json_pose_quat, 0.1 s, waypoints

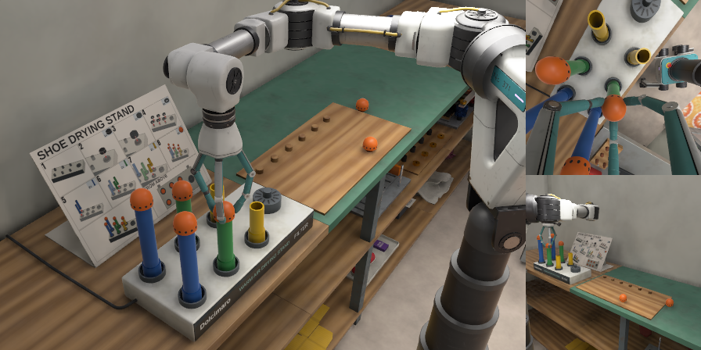R 551 -76 1041, 0 6 -100, -78 63 4, 35, tips 0 -23 198, 21 13 198, -20 12 199. Base. Camera 578 773 1742, -10 -80 -58, -99 12 1
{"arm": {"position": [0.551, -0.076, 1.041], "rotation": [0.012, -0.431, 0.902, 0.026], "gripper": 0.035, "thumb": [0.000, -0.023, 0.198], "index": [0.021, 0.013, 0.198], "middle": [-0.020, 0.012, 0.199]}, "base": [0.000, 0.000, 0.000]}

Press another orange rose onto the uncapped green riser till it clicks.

{"arm": {"position": [0.551, -0.076, 1.039], "rotation": [0.011, -0.431, 0.902, 0.029], "gripper": 0.033, "thumb": [0.000, -0.024, 0.198], "index": [0.022, 0.013, 0.199], "middle": [-0.021, 0.013, 0.199]}}
